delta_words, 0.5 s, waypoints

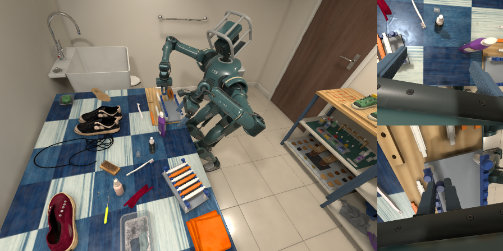R -111 742 1105, 0 100 0, 96 0 28, 16. L 10 579 661, -50 86 -6, -10 1 99, 110. Base. Camera 1594, 7 69 72, 100 -10 0

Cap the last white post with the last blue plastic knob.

R right 120 up 7 near 146 tipaway 0 close 16 L right 0 B500500500
